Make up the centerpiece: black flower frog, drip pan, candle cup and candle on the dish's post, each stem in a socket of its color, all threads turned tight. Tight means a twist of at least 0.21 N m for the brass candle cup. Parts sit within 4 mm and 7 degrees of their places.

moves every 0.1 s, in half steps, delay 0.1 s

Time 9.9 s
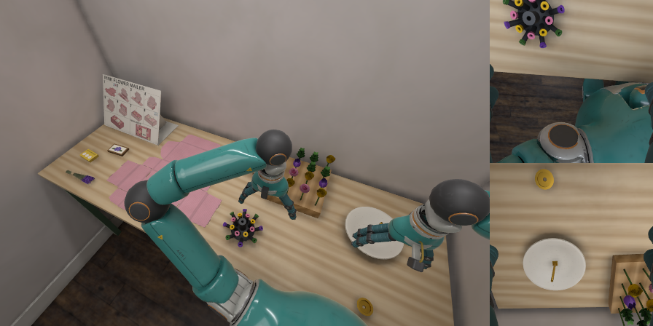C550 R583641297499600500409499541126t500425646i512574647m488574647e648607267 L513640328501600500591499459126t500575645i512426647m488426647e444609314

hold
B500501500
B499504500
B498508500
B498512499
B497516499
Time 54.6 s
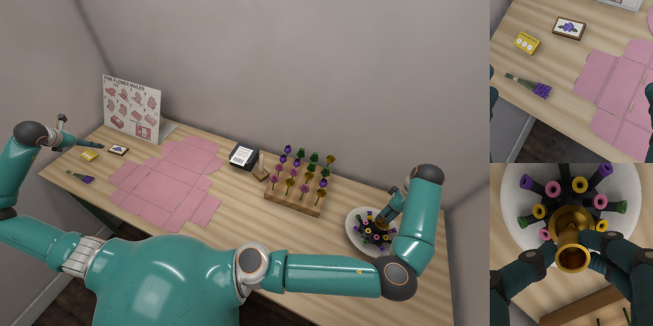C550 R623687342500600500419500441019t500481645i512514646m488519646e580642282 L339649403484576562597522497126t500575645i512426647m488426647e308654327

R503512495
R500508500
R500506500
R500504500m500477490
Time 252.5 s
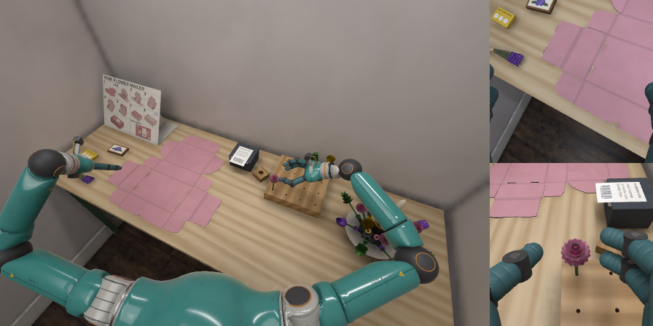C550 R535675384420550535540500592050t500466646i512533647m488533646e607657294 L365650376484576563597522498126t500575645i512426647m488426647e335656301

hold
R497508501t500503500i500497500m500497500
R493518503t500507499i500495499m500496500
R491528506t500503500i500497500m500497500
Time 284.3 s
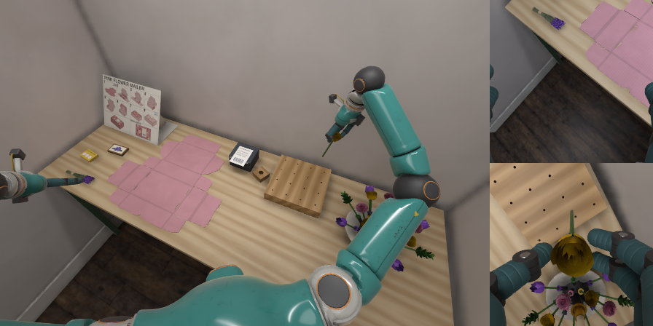C550 R575636395497598518581492559029t500476645i512522646m488522646e602620326 L358628342468575557595522523126t500575645i512426647m488426647e350625252

R499510504498500499500 L499508504498500499500e500498500
Le499504504
hold
hold
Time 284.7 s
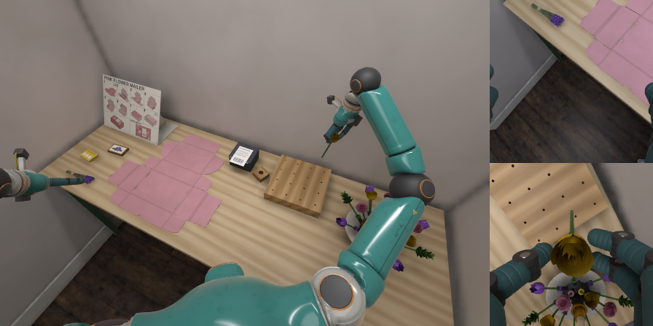C550 R575638396497599517581492558029t500476645i512522646m488522646e601621328 L357629343468576556595522523126t500575645i512426647m488426647e351622250

B500498495
B499492483
B497483466
B495476451
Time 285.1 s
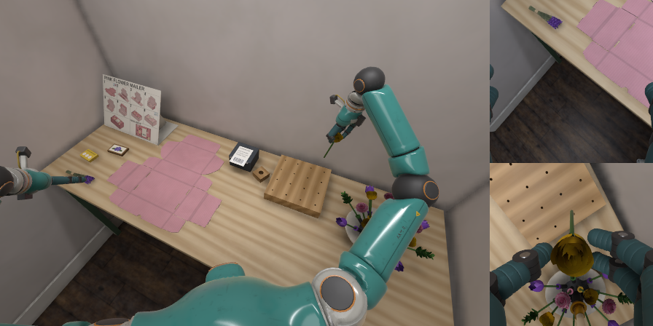C550 R578638394498598517582492557029t500476645i512522646m488522646e604621325 L360629345470576557595522521126t500575645i512426647m488426647e352622253

B494472442
B494471441
B495473446
B496479458
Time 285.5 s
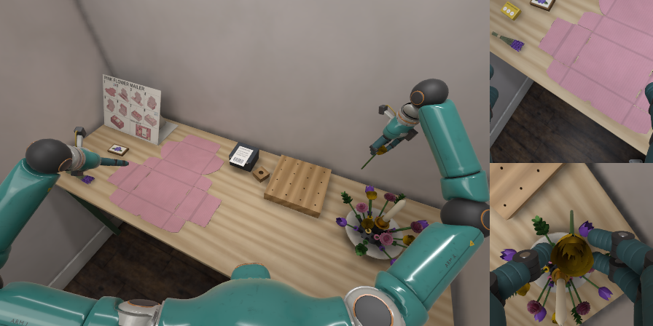C550 R613638377500598518590492543029t500476645i512522646m488522646e626621305 L389629364479576561597523506126t500575645i512426647m488426647e366622274

B498488474
hold
hold
hold
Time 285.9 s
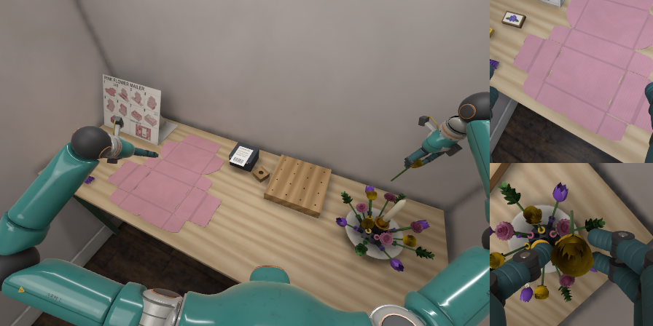C550 R630638365502598518593492535029t500476645i512522646m488522646e637621293 L407628372484576563597523497126t500575645i512426647m488426647e375621285

hold
hold
hold
hold
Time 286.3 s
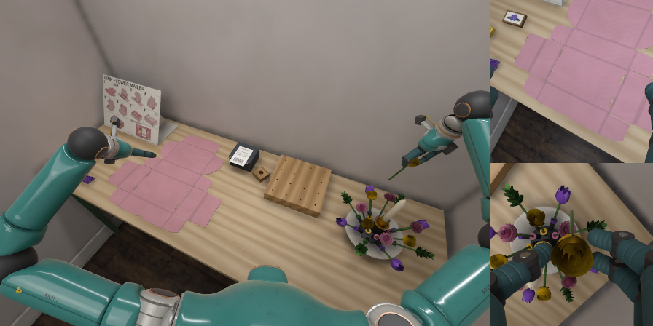C550 R629638366502598517593492535029t500476645i512522646m488522646e636621294 L405629372484576563597522497126t500575645i512426647m488426647e374622284

hold
hold
hold
R508500496498502503500
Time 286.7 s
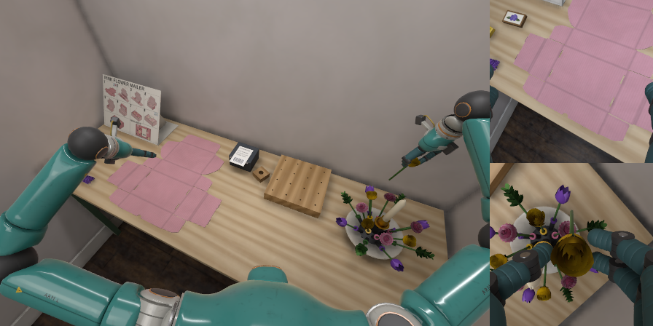C550 R629638366502598517593492535029t500476645i512522646m488522646e637621293 L405629372484576563597522497126t500575645i512426647m488426647e374622284

R518500491495504507500e502490489
R545500477490508515500e504480483
R568504464484512523500e504474481
R580526458478516529500e502484487
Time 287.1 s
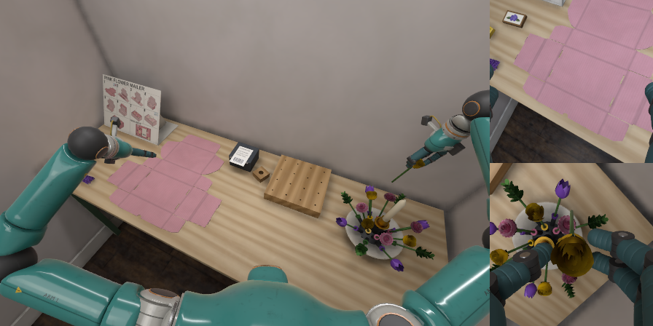C550 R633638364497599513595498532029t500476645i512522646m488522646e637619292 L405629372484576563597522497126t500575645i512426647m488426647e374621284

R576546457476518532500e500490500
R559574463474518531500e500510507
R538588470475518526500e501520513
R516600477477514523500e505534511
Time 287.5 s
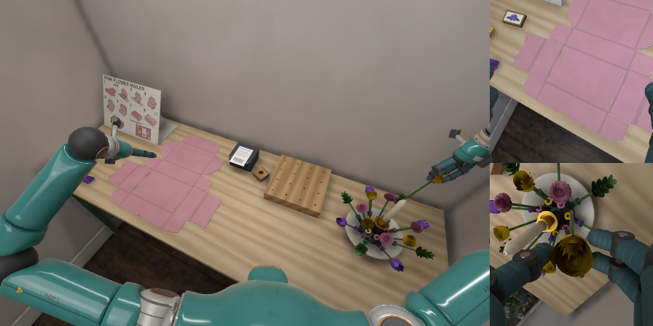C550 R648647355475597498595524518029t500476645i512522646m488522646e637617291 L405629372484576563597522497126t500575645i512426647m488426647e374622284

R502594482483510517500e511540502
R494572488489506509500e512534496
R490542493494504505500e508516491
R492518497
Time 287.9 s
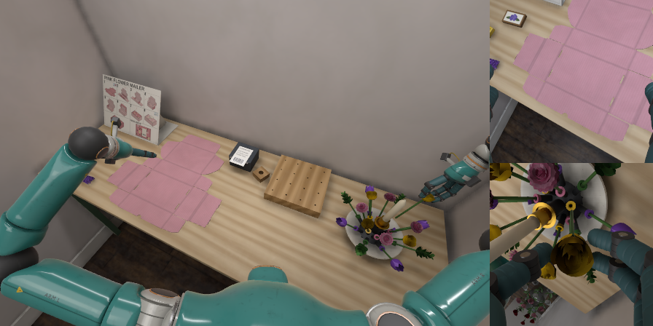C550 R650667350462592487592539506029t500476645i512522646m488522646e639625292 L405629372484576563597522497126t500575645i512426647m488426647e374622285

hold
hold
hold
R497506501
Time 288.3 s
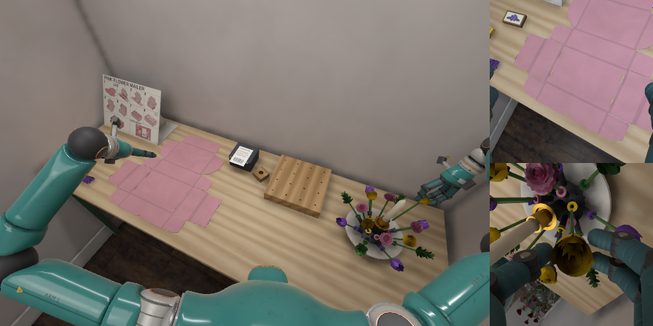C550 R649669350461591487592540505029t500476645i512522646m488522646e639625291 L405629372484576563597522497126t500575645i512426647m488426647e374622285

R494512501499500497500
R493516503498498496500
R492518502
R490522500
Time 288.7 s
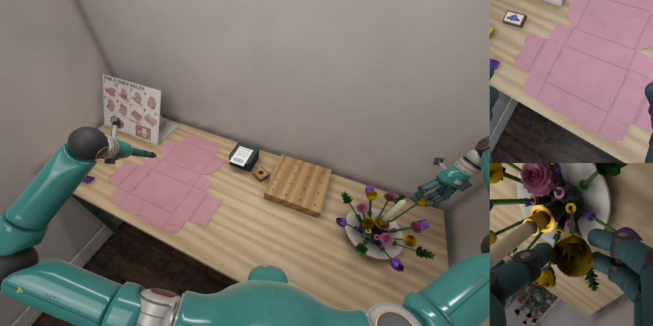C550 R648672350463592486592538506029t500476645i512522646m488522646e640626290 L405629372484576563597522497126t500575645i512426647m488426647e374622285

R493520500498500499500
R493518500
R493514500
hold
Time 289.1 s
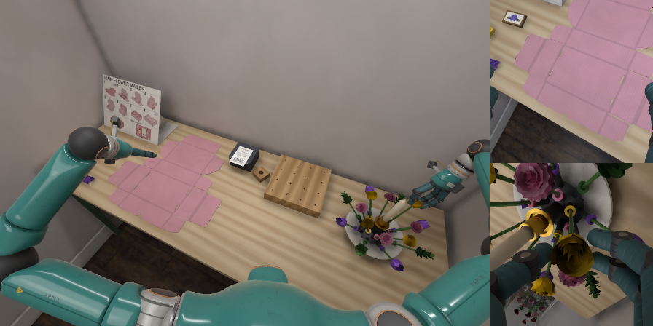C550 R646676350463592485592538505029t500476645i512522646m488522646e640627289 L405629372484576563597522497126t500575645i512426647m488426647e374622285

hold
R501500498
hold
hold
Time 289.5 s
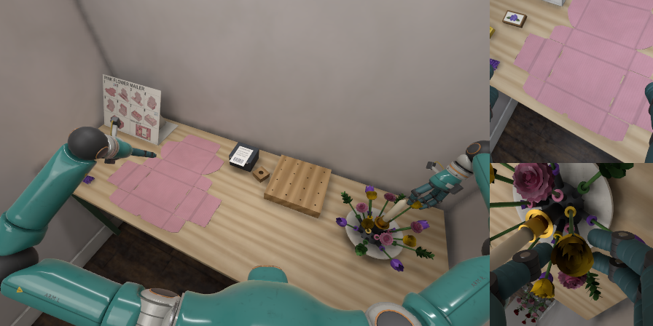C550 R646676350463592485592538505029t500476645i512522646m488522646e640627289 L405629372484576563597522497126t500575645i512426647m488426647e374622285

hold
hold
hold
R497506501
R494512498
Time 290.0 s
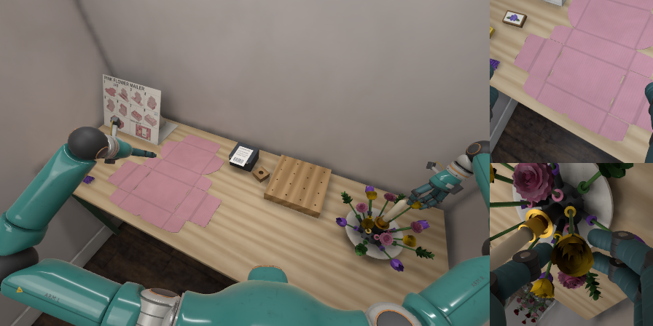C550 R646676350463592485592538505029t500476645i512522646m488522646e641627289 L405629372484576563597522497126t500575645i512426647m488426647e374622285

R492518497
R492520497
R492518497
R494514498
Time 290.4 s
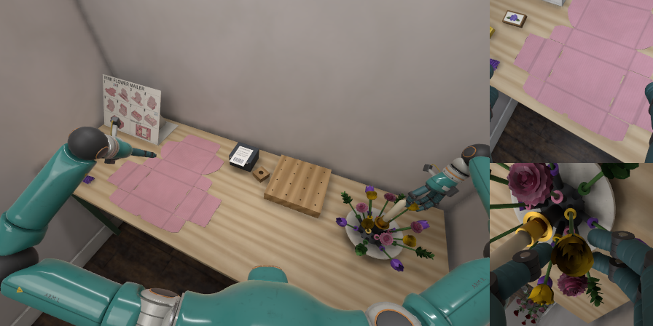C550 R644680349463592485592538505029t500476645i512522646m488522646e641628287 L405629372484576563597522497126t500575645i512426647m488426647e374622285

R496508499
hold
R500500500
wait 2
Ri500499500
R502498501t500501500m500499500
Rt500499500i500501500m500501500
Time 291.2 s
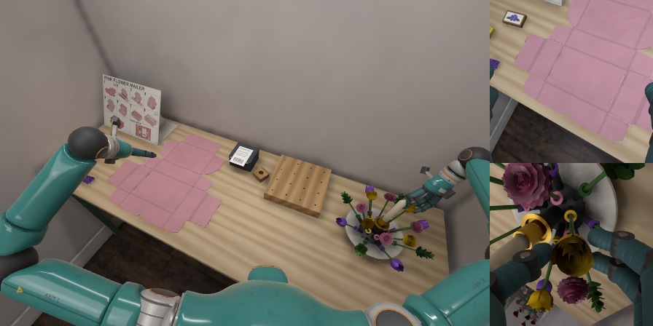C550 R643682349463592485592538505029t500476645i512522646m488522646e642629287 L405629372484576563597522497126t500575645i512426647m488426647e374622285

R502496501t500498500i500502500m500502500
R506486502t500496500i500504500m500504500
R509472504t500495500i500505500m500505500
R515452510t500488500i500513500m500513500
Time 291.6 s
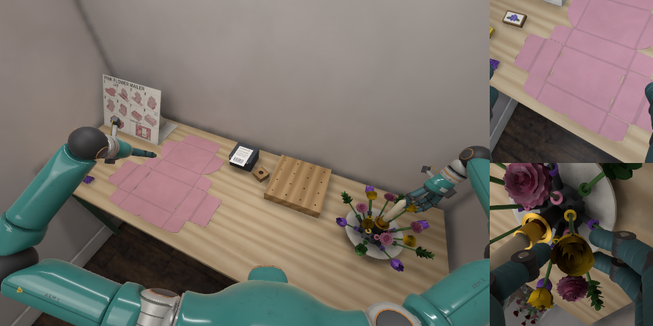C550 R644679350463592485592538505035t500473645i512525646m488525647e641628288 L405629372484576563597522497126t500575645i512426647m488426647e374622285

R510440517501500498500i500512500m500512500
R478444529502500494500
R439456536503500492500
R405468532504500488500t500498501
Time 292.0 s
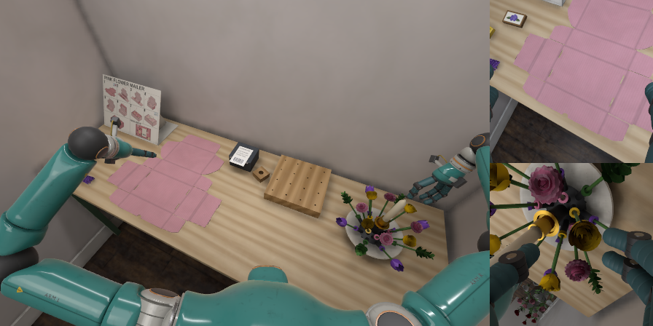C550 R644669353465593486593536505056t500463645i512536646m488536647e639626292 L405629372484576563597522497126t500575645i512426647m488426647e374622285

R388474522505500486500e500476490
R381480508507500486500
R381484493507500486500
R380488480506500485500
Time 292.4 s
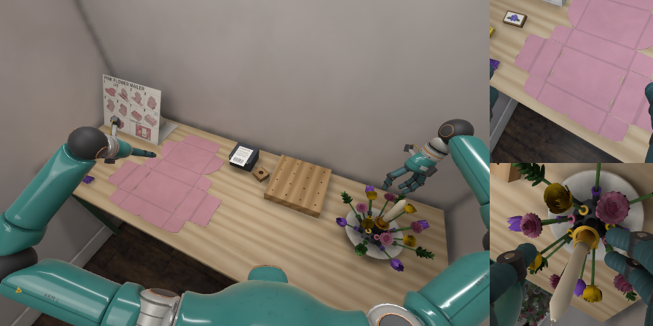C550 R622663358474596489596527507060t500461646i512537646m488537647e638621291 L405628372484576563597522498126t500575645i512426647m488426647e374621284

R381488472506500485500
R382490463507500486500
R384490457507500486500e489478509 L500500500
R388490452505500486500
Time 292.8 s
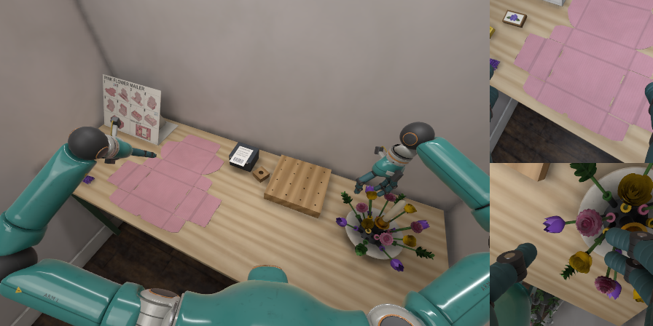C550 R596661352486599494599514508060t500461646i512537646m488538647e638618290 L405629372484576563597522497126t500575645i512426647m488426647e374621284

R390492448505500486500
R396494450505502489500
R408492454504502491500
R433494466502500494500
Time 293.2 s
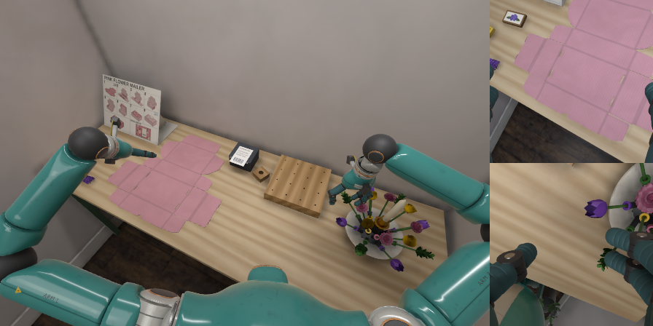C550 R573659341497600499600504508060t500461646i512537646m488538647e633614296 L405629372484576563597522497126t500575645i512426647m488426647e374621284

R459498482501500496500
R481500492
hold
R500500500
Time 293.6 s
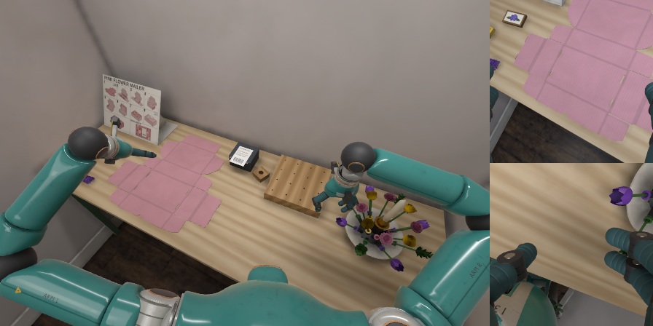C550 R563658336501600500600499508060t500461646i512537646m488538647e628612302 L405629372484576563597522497126t500575645i512426647m488426647e374621284

hold
hold
hold
hold
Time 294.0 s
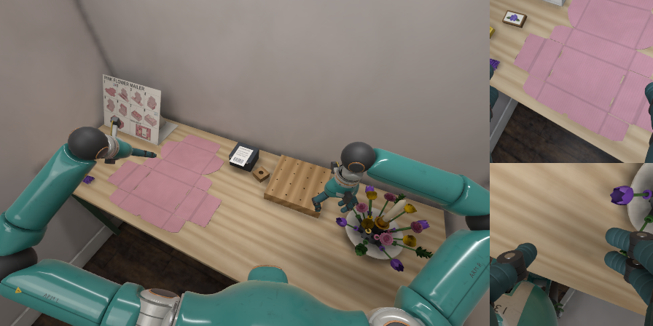C550 R562658336500600500600500508060t500461646i512537646m488538647e628612302 L405629372484576563597522497126t500575645i512426647m488426647e374621284

hold
hold
hold
hold
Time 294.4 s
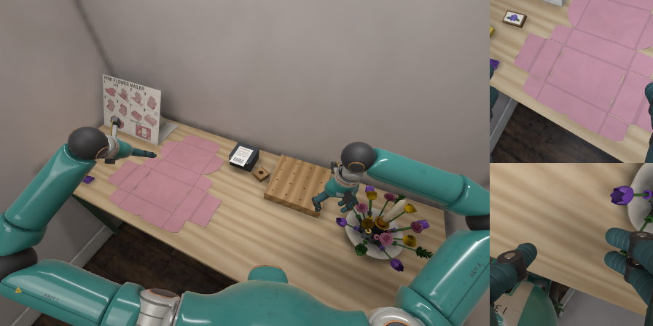C550 R562658336500600500600500508060t500461646i512537646m488538647e628612302 L405629372484576563597522497126t500575645i512426647m488426647e374621284

done
